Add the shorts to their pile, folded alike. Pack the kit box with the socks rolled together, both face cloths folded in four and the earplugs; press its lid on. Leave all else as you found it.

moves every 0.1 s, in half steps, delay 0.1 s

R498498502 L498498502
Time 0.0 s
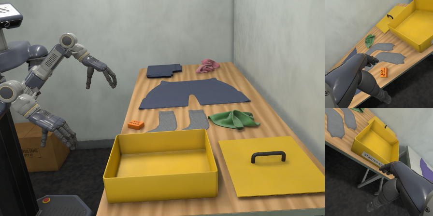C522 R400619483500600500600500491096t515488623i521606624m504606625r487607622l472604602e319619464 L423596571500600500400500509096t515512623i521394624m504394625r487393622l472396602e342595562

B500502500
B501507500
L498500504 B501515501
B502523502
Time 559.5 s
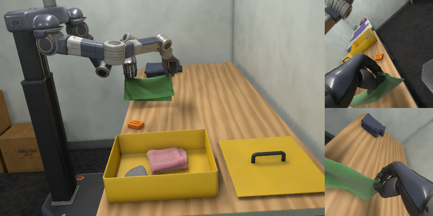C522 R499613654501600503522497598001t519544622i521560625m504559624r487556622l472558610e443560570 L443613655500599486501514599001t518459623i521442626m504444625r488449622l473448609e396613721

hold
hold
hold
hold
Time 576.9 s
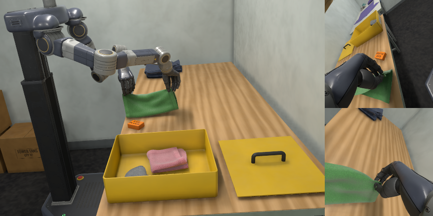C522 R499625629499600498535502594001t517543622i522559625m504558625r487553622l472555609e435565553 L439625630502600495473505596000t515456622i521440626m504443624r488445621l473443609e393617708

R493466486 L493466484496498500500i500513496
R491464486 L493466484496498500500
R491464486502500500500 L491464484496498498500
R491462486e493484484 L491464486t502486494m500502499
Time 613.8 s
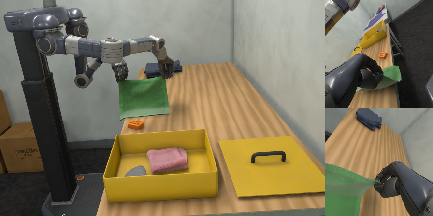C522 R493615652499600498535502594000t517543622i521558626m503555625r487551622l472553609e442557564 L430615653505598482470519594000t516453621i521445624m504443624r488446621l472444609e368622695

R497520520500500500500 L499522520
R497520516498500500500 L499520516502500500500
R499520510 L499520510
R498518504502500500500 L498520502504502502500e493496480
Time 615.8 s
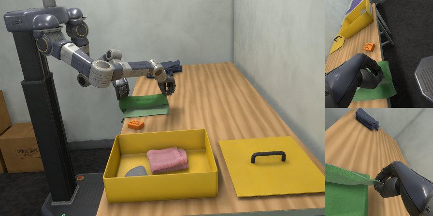C522 R493636639505599516535483592000t517543622i521558626m503555625r487551622l472553609e429577552 L429636639498600508470492595000t516453621i521445624m504443624r488447621l472445609e372621700

R497518482506500498500 L499516484506498502500t501490496
R497516482506500496500 L499516484506500502500e535496520
R497516484506500498500 L497518484e535494518
R497516486506500498500 L497518484504500502500e531494512
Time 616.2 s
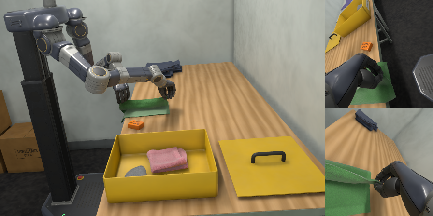C522 R493639635508598520534478591000t517543622i521558626m503555625r487551622l472553609e425583550 L430640636496599513470487595000t516453621i521444625m504443624r488447621l472445609e380621705

R497516486506500498500 L497516486506500502500
R497514486506500498500 L497514486
R498510492 L500508492502500500500
hold
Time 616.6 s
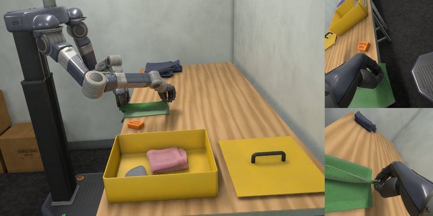C522 R493643632509597525534474590000t517543622i521559626m503555625r487551622l472553609e421588550 L429643632495599516470483594000t516453621i521444625m504443624r488447621l472445609e385620707

hold
hold
hold
R498498500
hold
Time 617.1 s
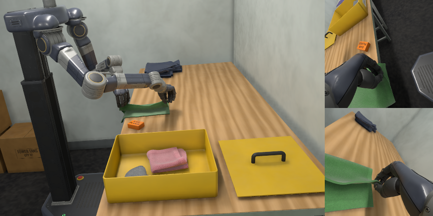C522 R493643632509597525534474590000t517543622i521559626m503555625r487551622l472553609e421588550 L430643632495599516470483594000t516453621i521444625m504443624r488447621l472445609e386619707

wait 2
R498500494504500498500 L498502492502500500500
R499502486506500498500 L497504484504500502500
R499506482508500498500 L499506480504500502500
R499508482510500495500 L499508478504500502500
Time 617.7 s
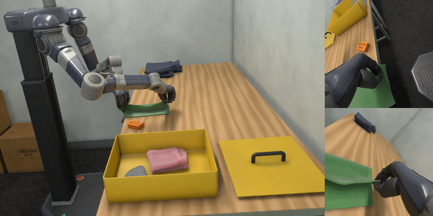C522 R493644630510596527534471590000t517543622i521559626m503555625r487551622l472553609e419590550 L429644631494598518471481594000t516453621i521444625m504443624r488447621l472445609e389619707

R499508482510500495500e482518499 L497510478504500502500
R497510480510500495500e484516501 L499510478504500500500
R497512482510500495500 L499512478504500500500
R499514482510500497500 L497514478
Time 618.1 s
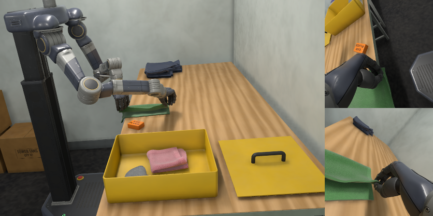C522 R493646626513593534532464587000t517543622i521559626m503555625r487551622l472553609e414594549 L429646626493598521471478593000t516453621i521444625m504443624r488447621l472445609e397617705

R499514482510500497500l500499500 L497514480502500500500
R499514484510500495500i499487495r500499500 L499514484502500500500i500507497
R499514486510500495500t501513495 L499516486502498502500
R497512488508500498500 L499514488
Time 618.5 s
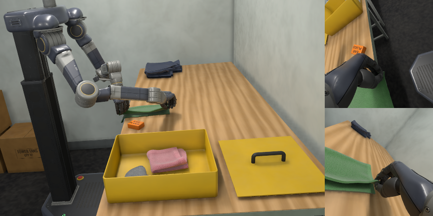C522 R494649622515590541531456584000t516544622i521559626m504551623r487551622l472553609e411598551 L429649621493597523471476593000t516453621i521445624m504443624r488447621l472445609e401615703

R498508494 L498508492502500500500
hold
hold
hold
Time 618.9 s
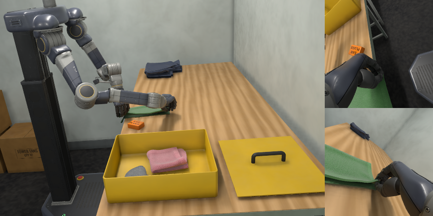C522 R494651621516588544531453583000t516545622i520559626m504551623r487551622l472552609e410600552 L429651619492597525471474592000t516453621i522445624m504443624r488447621l472445609e403615702

hold
hold
R500498502
hold
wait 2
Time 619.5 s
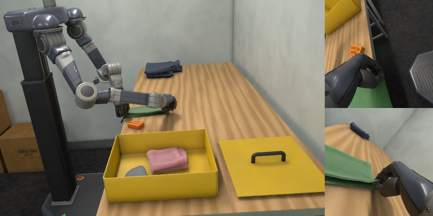C522 R494651621516588544531453583000t516545622i520559626m504551623r487551622l472552609e410600553 L429651619492597525471474592000t516453621i522445624m504443624r488447621l472445609e403615702

R498500500492500502500 L502502494498500500500
R498500500486500505500 L503506486496500498500
R498500498484500505500t501507497i500489496m500501500r500502500l500502500 L501506488494500498500t500495498i499505498m500503499r500499500l500499500
R496502496484500505500t500497500i500496498m500505501r500506500l500506500 L500502492494500498500t499506502i499499500m500499501r500495500l500495500
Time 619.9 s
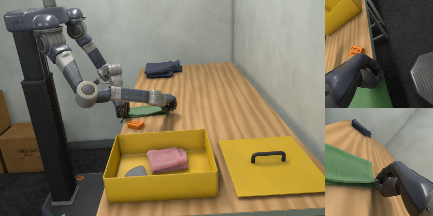C522 R494651621514591538532459585000t516545622i520559626m504551623r487551622l472552609e411598552 L430652617493597523471476593000t516453621i522445624m504443624r488447621l472445609e403615701

R496500496484500505500t499490502i500500499m500508502r500508500l499508500 L500502496494500498500t499512503i499496501m500497501r500493500l500494500
R496500496486500505500t499488502i500501499m500509502r500508500l500507500e517476489 L500502494494500496500t499515503i500495501m500495501r500492500l501493500
R496500496486500505500t500487502i500504500m500510502r500507500l500507500 L500500494494500498500t500512502i500494501m500494501r500494500l501494500
R496500496486500507500t500493501i500504500m500505501r500505500l501506500 L500500496494500498500t500506500m500497500l500496500
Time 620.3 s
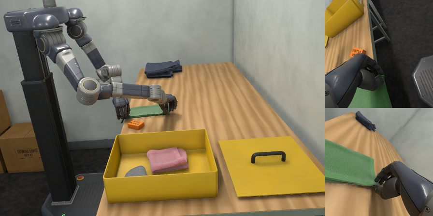C522 R493652619511596528533470589010t515535624i521560625m504560625r487559622l472561609e414594549 L430653615494598519471481594011t515466624i521440625m504439625r488439621l472438609e401615701

R498498498486500505500t500495500i500505500m500504500r500505500l501506500 L500502496496500498500t500505500i500496500m500496500r500496500l500495500
R498498496488500505500t500497500i500504500m500503500r500505500l501505500 L500502494496500498500t500503500m500498500
R498498494488500505500t500496500i500504500m500504500r500505500l500504500 L500500492t500504500i500495500m500496500r500495500l500495500
R498498494488500505500t500496500i500504500m500504500r500504500l500504500 L500500494498500498500t500503500
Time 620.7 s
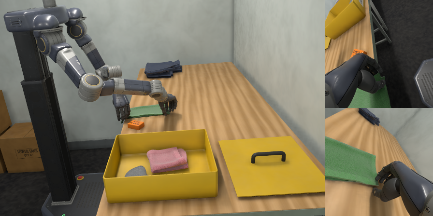C522 R493652617506598518535481592022t515528624i521565625m504566625r487566622l473568609e417590548 L431653614495599515470484594021t515471624i521435625m504435625r488435621l473432609e400616702

R498498494488500503500t500496500i500504500m500504500r500504500l500504500 L500500494496500498500t500505500i500495500m500495500r500495500l500495500
R498496494490500503500t500496500i500504500m500503500r500504500l500504500 L500502492t500503500i500497500r500497500l500497500
R497496488492500502500m500503500 L499500486496500500500t500504500i500497500m500496500r500497500l500497500
R497496482496500502500t500497500i500503500m500503500r500503500l500503500 L497498480t500503500i500497500m500497500r500497500l500497500
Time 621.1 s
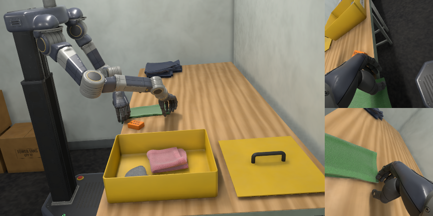C522 R493652615504599510535489593032t515523624i521570625m504570626r487571622l473573609e420586547 L431654612496599513470486594031t515476624i521430626m504430625r488429621l472427609e400616701

R499496476496500502500 L497498476498500498500t500503500
R499496476t500497500i500503500m500503500r500503500l500503500 L499496476496500498500t500503500i500497500m500497500r500497500l500497500
R499496478498500500500 L497498478496500498500
R499492480498500500500t500497500i500502500r500502500l500502500e501488490 L497494480t500503500i500498500m501498500r500498500l500498500
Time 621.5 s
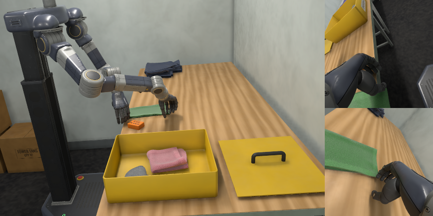C522 R493652610503600508535492593038t515521624i521573625m504574626r487574622l473576609e419585545 L431653606496599511470489595038t515479624i521427626m503426625r488426621l472424609e403615699

R499476480 L495476486496500498500
R497460484t500498500i500502500m500502499r500502500l500502500 L492458494t500502500i500498500m500498500r500498500l500498500
R497454484m500502499 L488448499496500498500
R497452484t501498500i500502500m500502500r500502500l500502500 L488446499t500502500i500498500m500498500r500498500l500498500e520488497
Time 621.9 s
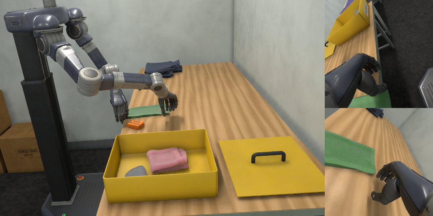C522 R493646606503600507535492593042t514518624i521576625m504576625r487576622l472578609e419582542 L430647603497600509470491595042t515482624i521425626m504424626r488424621l472422609e406614697

R497452484 L490448499498500498500e524486495
R497456486 L490452499498500500500
R498474494 L494470498498500500500
R498490498
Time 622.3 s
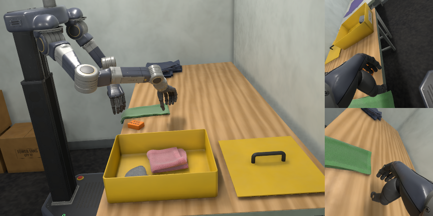C522 R493636602503600507535492593045t515517624i521577625m504577625r487578622l472580609e418577538 L428637603498600507470493595045t515483624i521423626m504423626r488422621l472421609e410612696

hold
hold
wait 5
B497499500
B487498500
